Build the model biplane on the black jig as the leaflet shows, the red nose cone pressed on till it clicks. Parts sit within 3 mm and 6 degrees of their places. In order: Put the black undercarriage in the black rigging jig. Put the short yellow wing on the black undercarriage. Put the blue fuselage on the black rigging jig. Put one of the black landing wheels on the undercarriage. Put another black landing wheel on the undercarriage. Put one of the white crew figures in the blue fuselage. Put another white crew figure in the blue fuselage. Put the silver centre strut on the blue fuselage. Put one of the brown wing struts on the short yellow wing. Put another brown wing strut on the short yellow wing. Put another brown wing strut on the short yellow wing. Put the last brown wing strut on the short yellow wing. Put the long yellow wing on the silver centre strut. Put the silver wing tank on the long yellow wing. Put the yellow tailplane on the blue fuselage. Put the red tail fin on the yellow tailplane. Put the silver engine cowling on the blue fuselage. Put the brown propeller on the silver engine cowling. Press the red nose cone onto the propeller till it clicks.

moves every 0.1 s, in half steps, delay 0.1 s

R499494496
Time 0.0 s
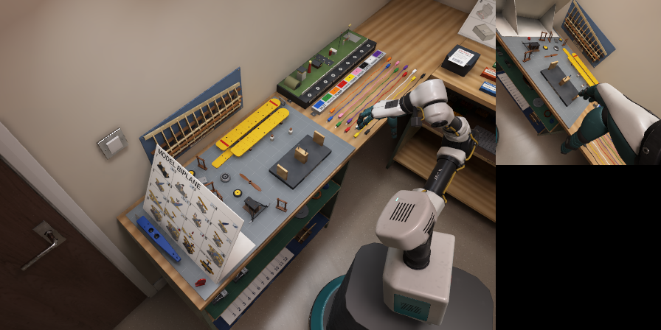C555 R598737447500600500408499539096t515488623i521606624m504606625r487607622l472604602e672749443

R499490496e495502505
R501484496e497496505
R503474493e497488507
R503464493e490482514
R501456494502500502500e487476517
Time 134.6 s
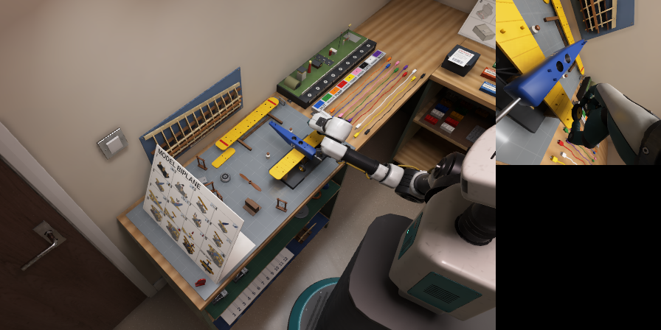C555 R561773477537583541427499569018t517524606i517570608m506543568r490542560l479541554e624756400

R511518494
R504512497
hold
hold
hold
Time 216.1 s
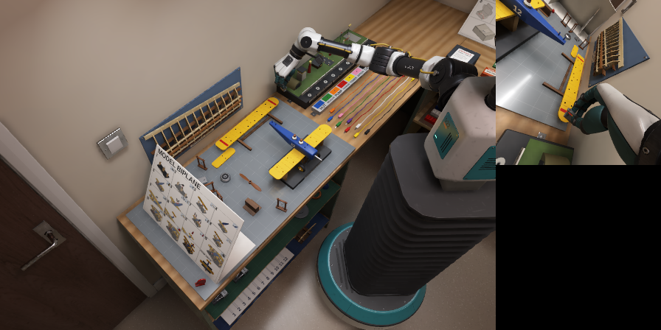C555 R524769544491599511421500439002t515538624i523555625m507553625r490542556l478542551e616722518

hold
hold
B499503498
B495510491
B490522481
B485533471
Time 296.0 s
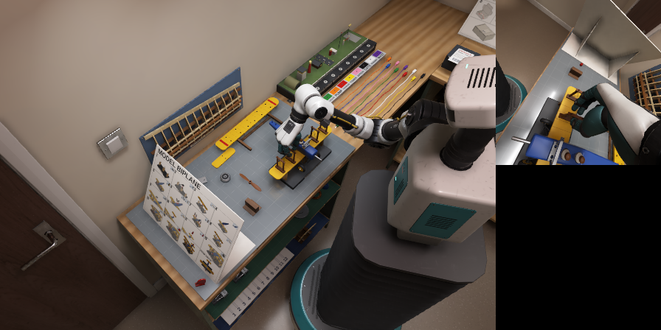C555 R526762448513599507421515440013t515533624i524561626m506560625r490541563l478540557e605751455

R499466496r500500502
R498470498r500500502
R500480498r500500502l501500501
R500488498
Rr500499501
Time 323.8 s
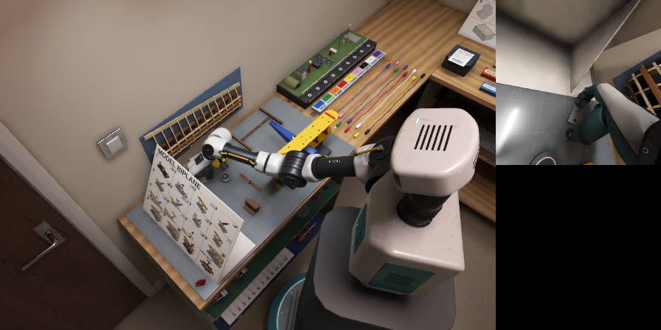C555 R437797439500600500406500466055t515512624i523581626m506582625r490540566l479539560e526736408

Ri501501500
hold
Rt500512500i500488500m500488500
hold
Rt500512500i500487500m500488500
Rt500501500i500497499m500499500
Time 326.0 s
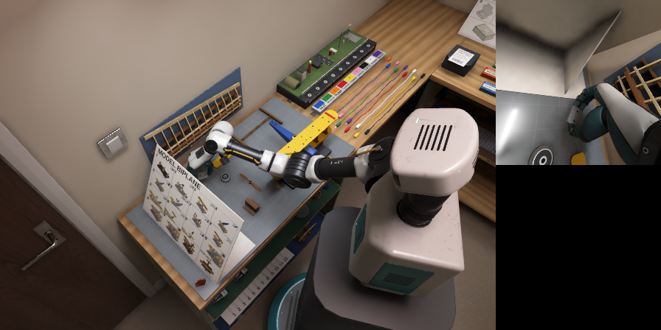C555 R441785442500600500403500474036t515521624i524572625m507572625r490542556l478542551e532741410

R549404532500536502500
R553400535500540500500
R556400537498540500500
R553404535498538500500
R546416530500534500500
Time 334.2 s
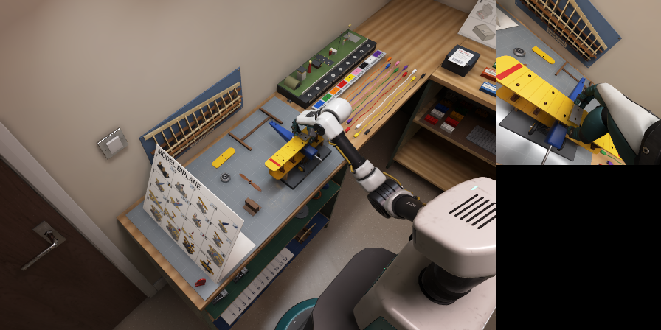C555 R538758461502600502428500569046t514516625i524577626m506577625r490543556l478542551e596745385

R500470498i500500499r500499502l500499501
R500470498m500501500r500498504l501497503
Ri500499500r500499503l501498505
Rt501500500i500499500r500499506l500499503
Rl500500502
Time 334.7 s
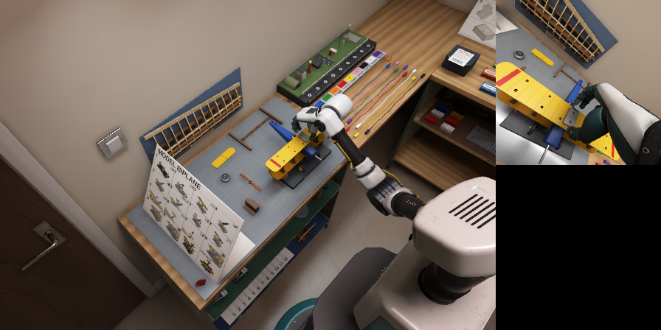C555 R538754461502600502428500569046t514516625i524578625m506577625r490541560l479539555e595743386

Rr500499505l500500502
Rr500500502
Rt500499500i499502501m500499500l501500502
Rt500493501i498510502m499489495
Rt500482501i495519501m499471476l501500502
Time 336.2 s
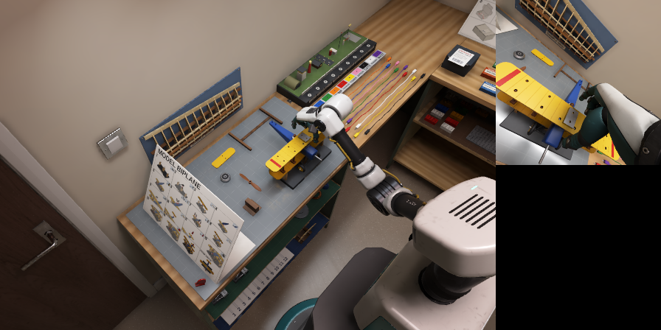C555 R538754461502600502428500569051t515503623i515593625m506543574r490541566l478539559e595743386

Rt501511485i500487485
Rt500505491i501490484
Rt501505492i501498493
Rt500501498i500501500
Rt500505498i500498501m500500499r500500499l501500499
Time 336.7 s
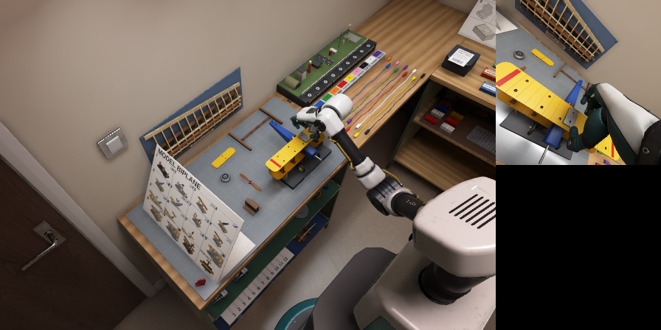C555 R538754461502600502428500569031t516515609i516579609m506543574r490541566l478539559e595743386

Rt499500501i500498499m500501500r500499500l501500500
Rt500503500i501495497m500500499r500500499l500500499
Rt500504500i501494497m500500497r500500497l500500497
Rt500507498i501493497l501500497
Rt500498498i499503500m500500502r500500501l500500501
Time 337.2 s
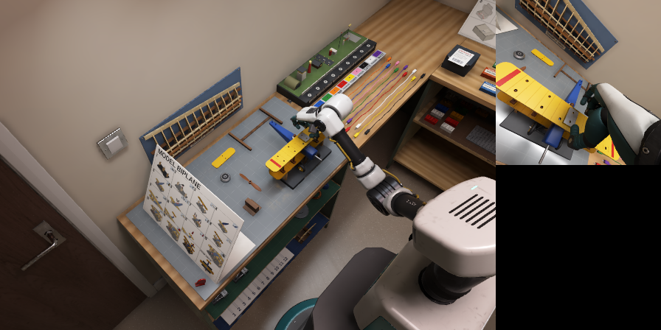C555 R538754461502600502428500569025t516519608i517573607m506544572r490540564l479539557e595743386

Rt500496499i499505501m500500503r500500502l500500502
Rl500500503
Rr500500501
Rr500500501
hold
B501500501
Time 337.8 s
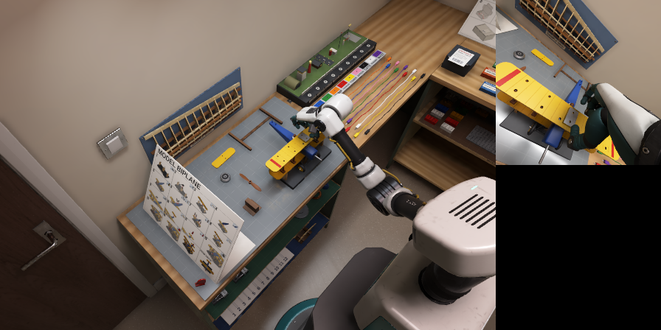C555 R538754461502600502428500569029t516516607i516577608m506544574r490540566l479539560e595743386

B506502509
R500494498 B515505523
B526508538
R488500502 B535511550
B539512557
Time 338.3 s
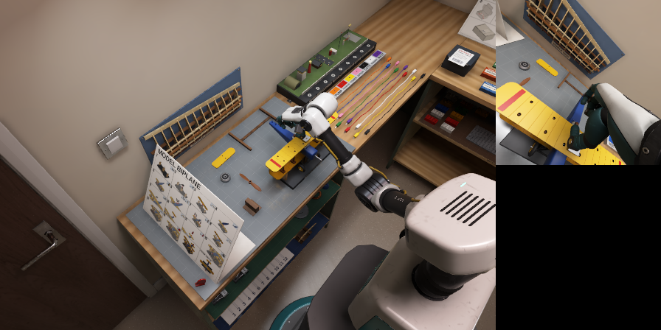C555 R515753461501600502421499562029t516516607i516577608m506544574r490540566l479539560e577743392

B540513559
B537512555
B529510543
B519506529
B508503513
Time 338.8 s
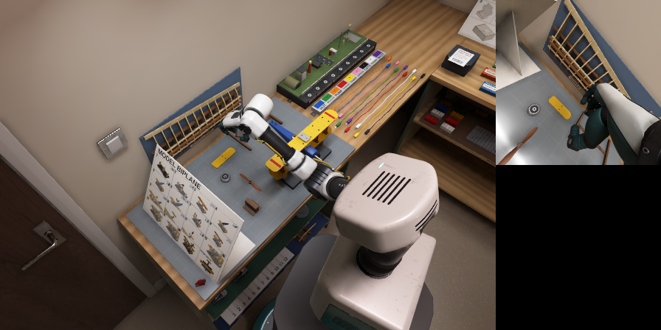C555 R469754456502600502412500547029t516516607i516577608m506544574r490540566l479539560e545744399

hold
hold
hold
hold
hold
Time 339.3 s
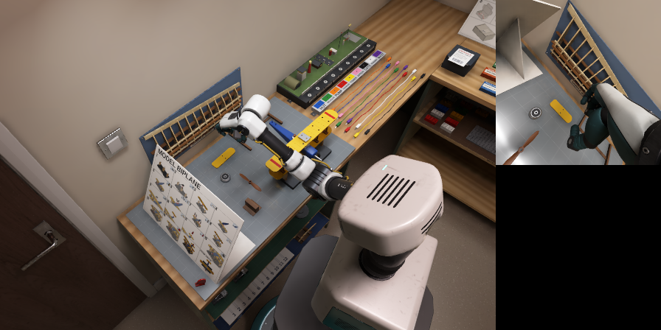C555 R470753456501600502412500547029t516516607i516577608m506544574r490540566l479539560e544743399

hold
hold
hold
hold
hold
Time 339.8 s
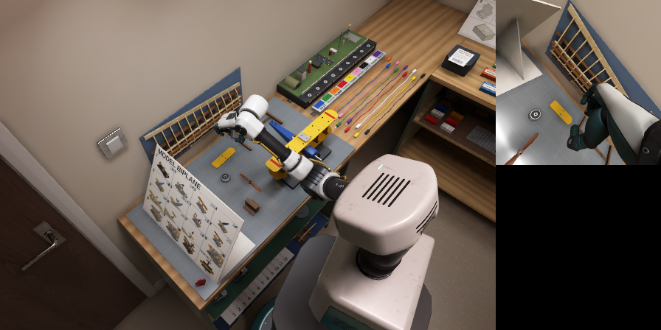C555 R470753456501600502412500547029t516516607i516577608m506544574r490540566l479539560e544743399

hold
hold
hold
hold
R498506500500502500500
R495520505500504500500
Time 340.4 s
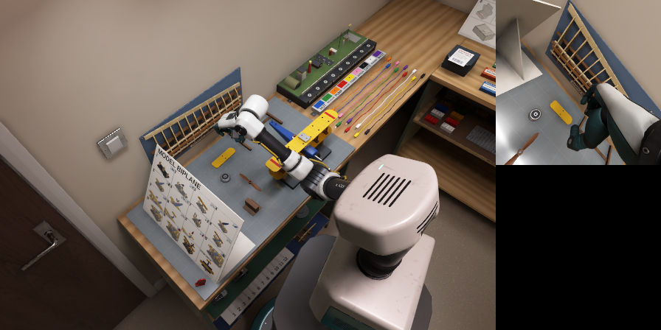C555 R469753456501600502412500547029t516516607i516577608m506544574r490540566l479539560e544743399

R488540510500508500500
R484556515500512500500
R478578522498516500500
R477592529500518502500
R473598531500518502500
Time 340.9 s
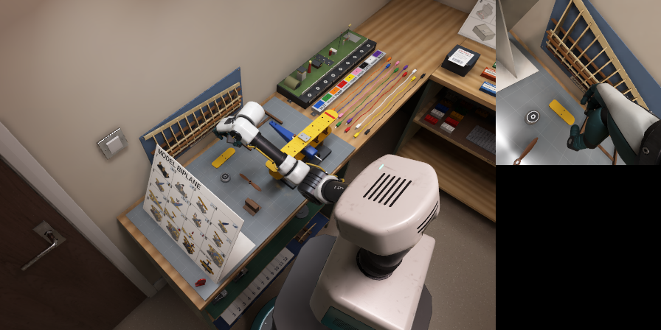C555 R465767460501600501416501555029t516516607i516577608m506544574r490540566l479539560e540745395

R475598531500520502500
R478590526500518502500
R482580522500514502500
R486560515502510502500
R492542510
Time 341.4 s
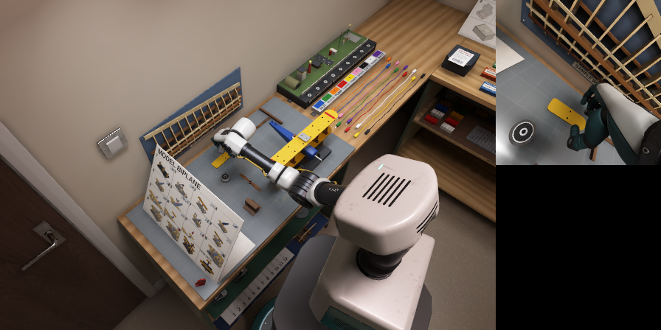C555 R460790468500600500424500566029t516516607i516577608m506544574r490540566l479539560e532742393

R496526503502504500500
R500512500
hold
R502498498500500502500
hold
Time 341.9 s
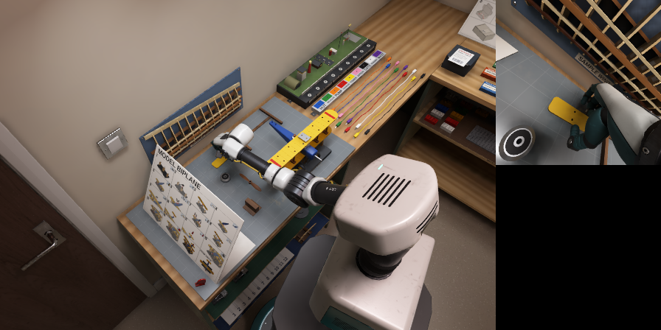C555 R459796469500600500426500567029t516516607i516577608m506544574r490540566l479539560e530742393

hold
hold
R502502498
R500512498
R500520498
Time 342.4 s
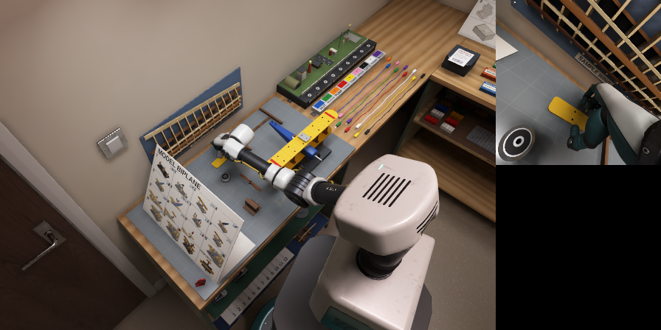C555 R459797469500600500426500567029t516516607i516577608m506544574r490540566l479539560e530741393

R499522496500498500500
R501518496
R501514496
R502506498
hold
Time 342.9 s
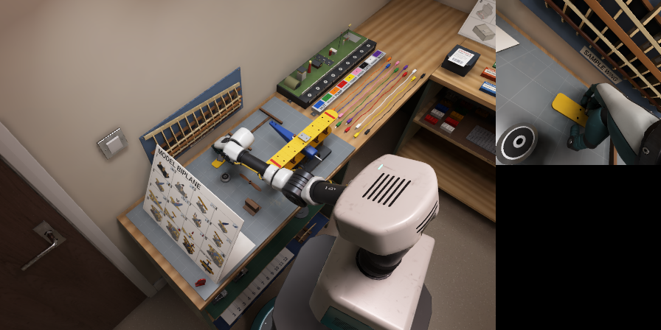C555 R458802469500600500425500567029t516516607i516576607m506544574r490540566l479539560e529740393

Ri500501500
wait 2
Rt501512500i501489501
Rt500502500i500498500
Rt501504499i501496499m500500497r500500497l500500498
Rt501502498i501497498l501500497
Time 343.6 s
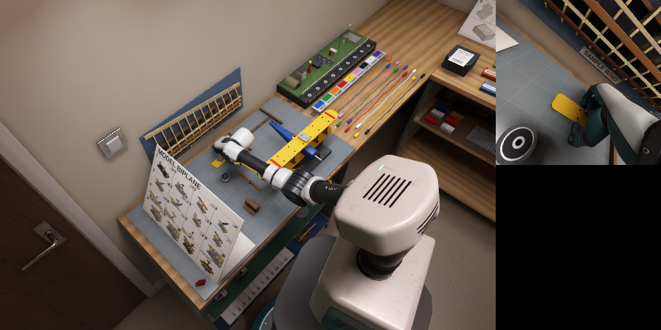C555 R458802469499600500425500567021t516522607i517572607m506544574r490540566l479539560e528740393

Rm500500497r500500497
Ri500497500m500500497r500500497l501501497
Rt500503500i500497500m500500497r500500497
Rm500500497l500500498
Rm500500497r500500497l500500498
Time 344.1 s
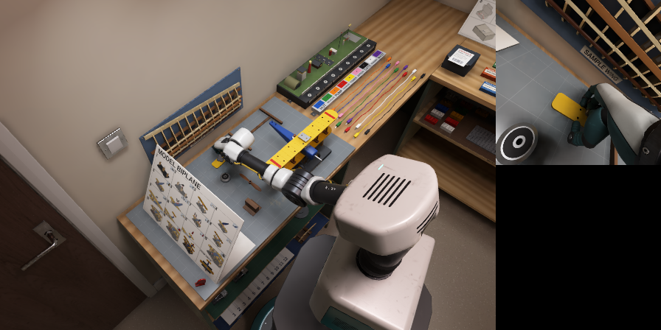C555 R458802469500600500425500567019t517523606i517570607m506544569r490540561l479540555e528740393

Rt500504499i500496499m500500497r500501498
Rm500500497r500501498l500501498
Rm500501498
R502496498m500501498r499501498
R502490498
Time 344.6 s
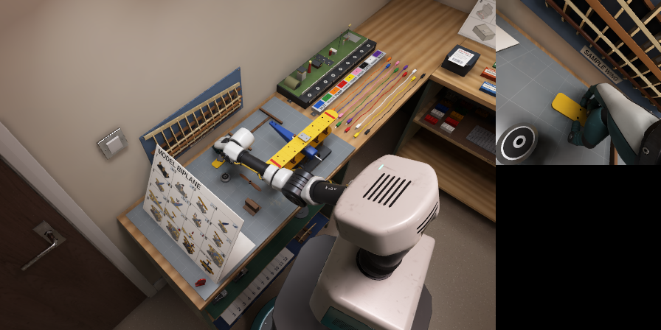C555 R459802469500600500425500567019t517523606i517570607m506545565r490541558l479540553e528740393

R502480498l500501499
R504466499500502500500
R511448506
R523434512500502500500
R537420522500504502500
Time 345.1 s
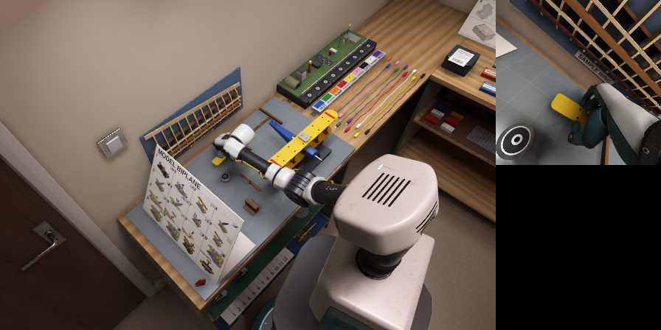C555 R461794470500600500426500567019t517524606i517570607m506545564r490542557l478541552e532742394

R547414526500506502500
R557404534500508502500
R561404535500508502500
R568410538500508502500
R574418539500508502500
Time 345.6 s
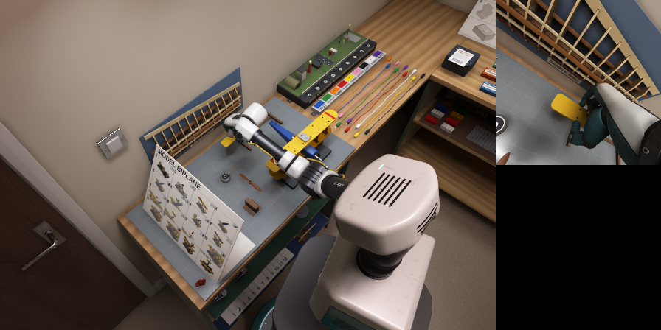C555 R474772479498600501431498572019t517524606i517570607m506545564r490542557l478541552e545741402

R583434540500506502500
R590448538500504502500
R601470530
R606482523500498498500
R596496513499496496500
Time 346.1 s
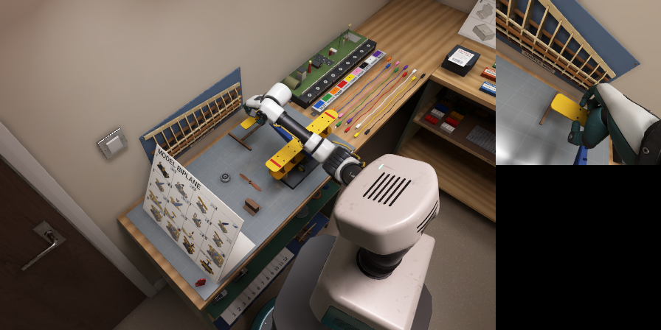C555 R497763488497600501433498574019t517524606i517570607m506545564r490542557l478541552e568734412

R582502505501494496500
R562510497499494496500
R543510492499494496500
R523510492499496496500
R507508495
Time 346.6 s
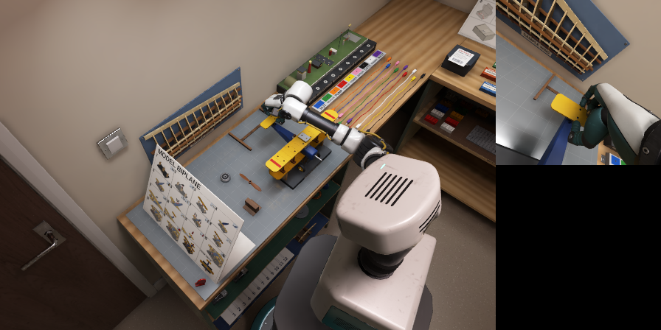C555 R511765488501600501429500571019t517524606i517570607m506545564r490542557l478541552e586727415

R502504498
hold
hold
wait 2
R499500496495502505500
R499504496490504510500
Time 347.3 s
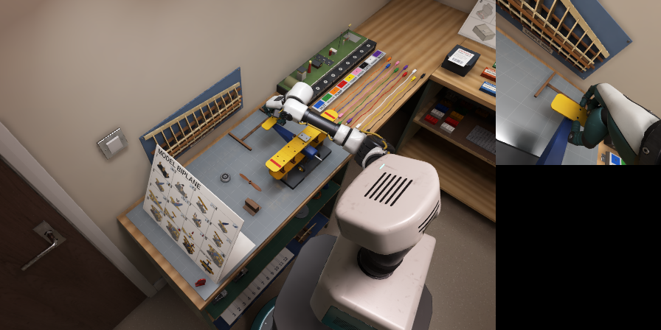C555 R512766488501600501429500570019t517524606i517570607m506545564r490542557l478541552e586727415

R500508498
R502510498
R499508496498500500500
R499506496
R499504496
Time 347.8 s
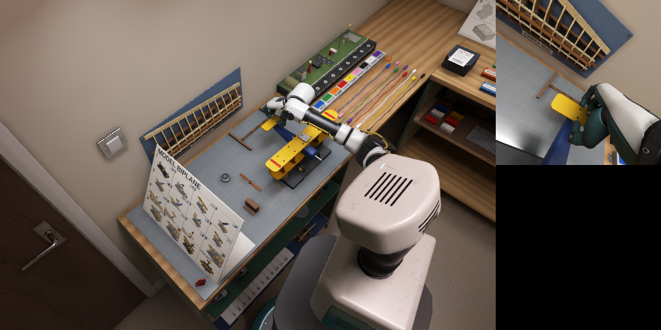C555 R512769488497600495430501572019t517524606i517570607m506545564r490542557l478541552e586727415

R500502498
hold
hold
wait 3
R499502496
R501508496
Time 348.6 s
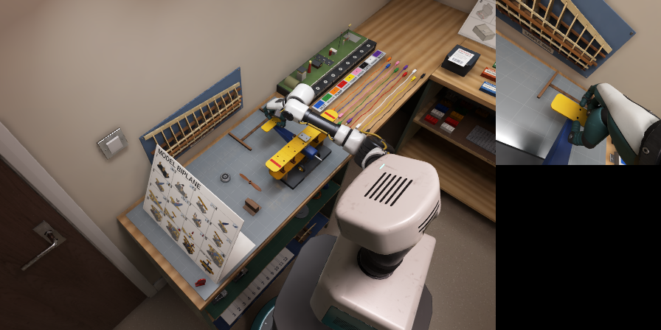C555 R511770488497600495430501572019t517524606i517570607m506545564r490542557l478541552e586728415

R502510498
R500506498
hold
hold
hold
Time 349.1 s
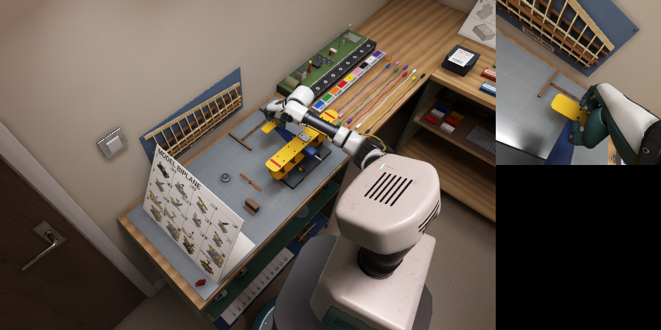C555 R512772488497600495430501572019t517524606i517570607m506545564r490542557l478541552e585729414

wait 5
Rt500502500i501498500
Rt500499500i500499500
Rt500498500i500502500
Rt499496501i499504500
Rt500497500
Rm500499504r500499502l500499502
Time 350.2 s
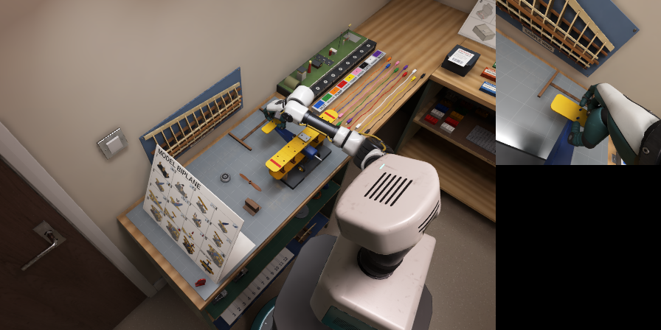C555 R511772488497600495430501572023t516521607i517573607m506545564r490542557l478541552e585729414

Rm500499507r501497503l500500503
Rt500499500m500499507r500499506l501498505
R500494498m500500506l500500503
R500488498m500500504r500500503
R500474498r500500502l500500502
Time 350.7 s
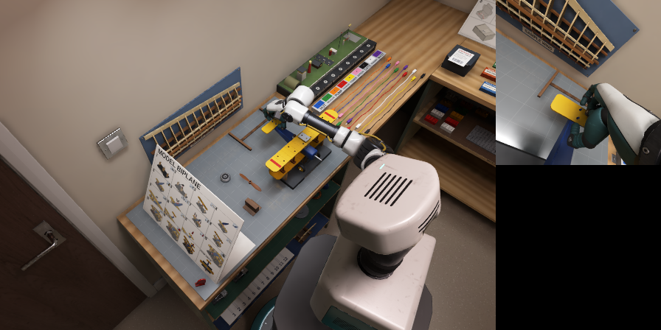C555 R512772488497600495430501572025t516519606i516574607m506543572r490540563l478540556e586729414

R499460496r500500502
R499454496r500500502
R500458498r500500502
R500470498l501500501
R500482498
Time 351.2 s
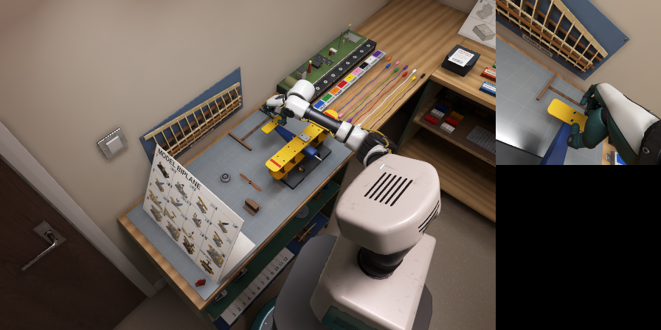C555 R512763488497600495430501572025t516519606i516574607m506543574r490540566l478540558e587724417

hold
Rl500499501
hold
Ri500501501
Rt500499504i500504506m500500505
Rt501491513i501513515m499505523
Rt500480517i503524516m499527543
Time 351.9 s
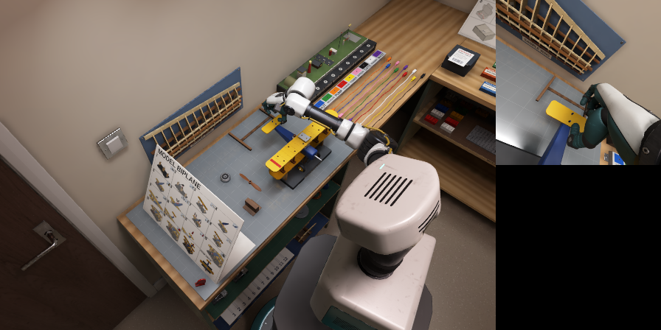C555 R511762488497600495430501572027t516518609i516577611m506543577r490540566l478539560e588724417

Rt500473512i505524510m500552545
Rt501478504i505514503m501556528
Rt499489500i505504501m502536508
Rt498495499i503503499m501518499
Rm500507499
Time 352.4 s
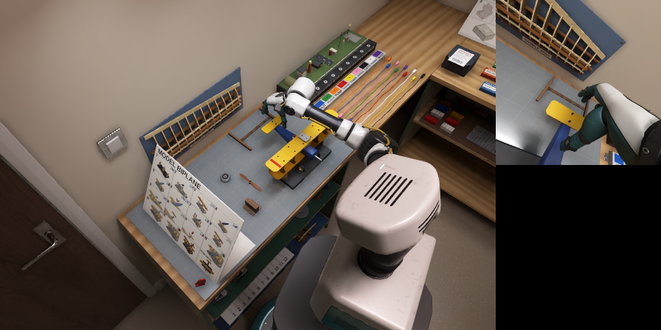C555 R511762488497600495430501572096t517489623i523604625m506601625r490540566l478539560e588724417

Rm500504500
hold
hold
R497484496500504500500t500512502i500496500m500492501
R497468496500506500500t500517502i500491500m500487501
R495444497498512498500t500516501m500488500
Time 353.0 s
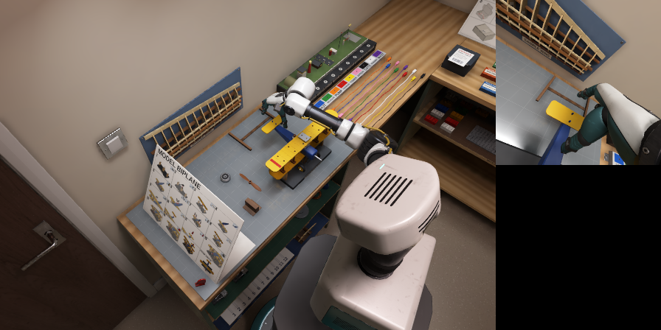C555 R511761488496600495431501573092t515493624i523598627m506602626r490540566l478539560e588723417

R493426497496518499500t500511500m500489500
R489402494494524499500t500510500i501494499m500489500
R489390494491528498500t500514500i501491500m500488500
R487380494491530498500t500512500i500490500m500488500
R487380494491530498500t500510500i500490500m500488500
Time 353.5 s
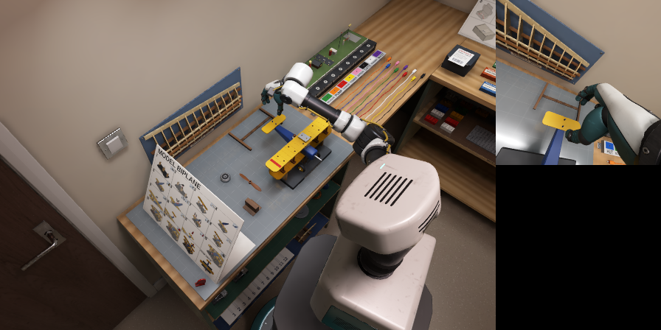C555 R509740487496600491446506584055t515515625i524586626m506583626r490540566l478539560e579719421

R489392494493526497500t500509500i500489500m500487500
R491410494493522497500t500509500i500488500m500487500
R493434495496516499500t500508500i500487500m500494500
R495454497498510498500t500504500i500493500m500494500
R499476496t500503500i500494500
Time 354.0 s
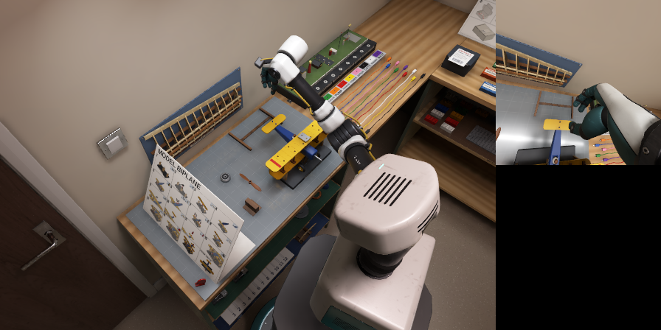C555 R507718486495599486463511592025t515528625i524568626m506567626r490540566l478539560e562717423

Rt500504499i500497499m500496499r500500499l500500499
R502496498500500500500t500501499m500499499r500501500l501500500
hold
Rt500499500
B499500503
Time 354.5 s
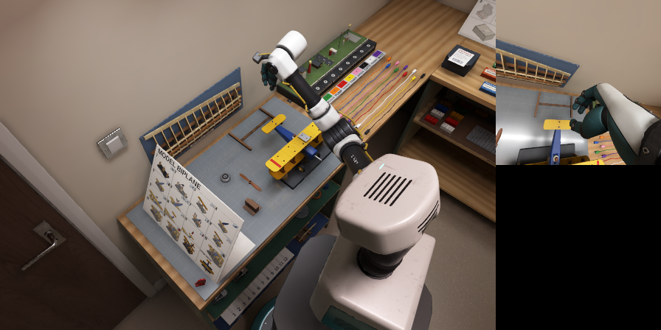C555 R507717487495599486464511593019t515530624i524564625m506564625r490540566l479539560e560716423

B495500510
R501496496 B489499522
B483499534
B478499545
B473498554
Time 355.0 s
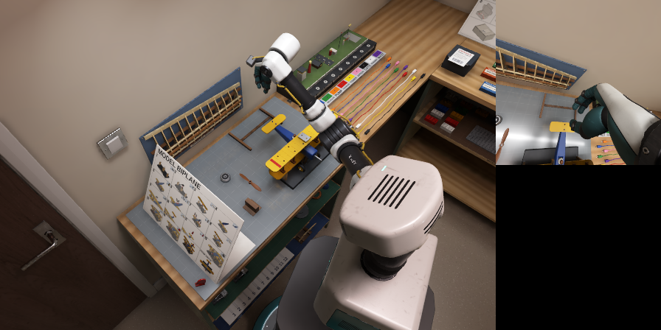C555 R498717481496599486457511590019t515530624i524564625m506564625r490541566l479539560e556716422

B469497563
B466496570
B463496576
B461496580
B460496582
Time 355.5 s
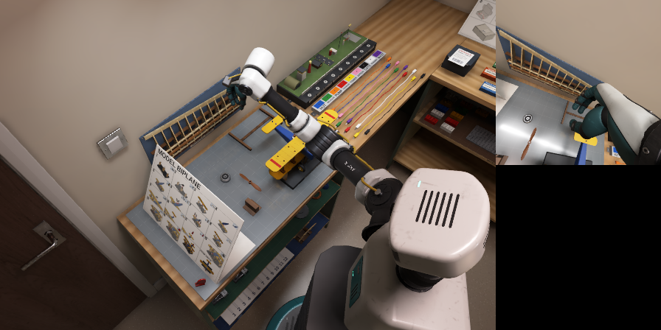C555 R474717458500599485437511577019t515530624i524564625m506564625r490541566l479539560e543716414

B460496583
B461496581
B463496577
B465496572
B468496567
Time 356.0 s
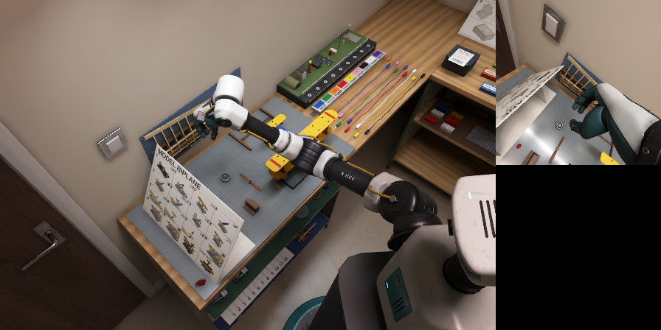C555 R453717424504599486418511555019t515530624i524564625m506564625r490541566l479539560e532716402

B472497557
B477498548
B482499538
B488500526
B493500515
